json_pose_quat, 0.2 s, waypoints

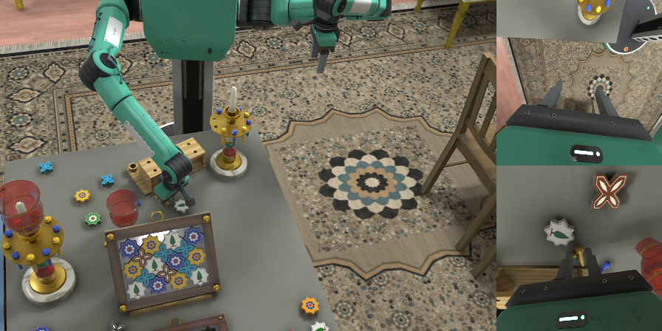R 669 -43 836, -18 -19 -96, 75 -66 -1, 25. L 457 402 1260, 1 0 -100, -99 -14 -1, 65. Base. Camera 1793 104 2298, -66 6 -75, 1 100 7
{"right": {"position": [0.669, -0.043, 0.836], "rotation": [0.050, 0.903, 0.409, -0.123], "gripper": 0.025}, "left": {"position": [0.457, 0.402, 1.260], "rotation": [0.003, -0.755, 0.656, -0.004], "gripper": 0.065}, "base": [0.000, 0.000, 0.000]}

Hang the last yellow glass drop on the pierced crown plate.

{"right": {"position": [0.669, -0.044, 0.824], "rotation": [0.050, 0.903, 0.409, -0.122]}, "left": {"position": [0.457, 0.401, 1.260]}}
